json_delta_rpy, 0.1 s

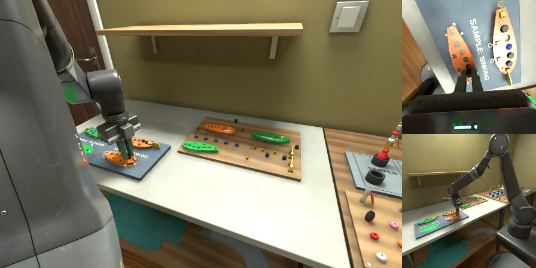R 434 296 46, 0 0 -100, 98 -22 0, 11. Base. Camera 67 -121 421, 78 34 -53, 38 -93 -3

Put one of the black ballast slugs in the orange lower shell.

{"arm": {"position": {"x": -0.4, "y": -0.2, "z": -0.6}, "grip": 0.23}}
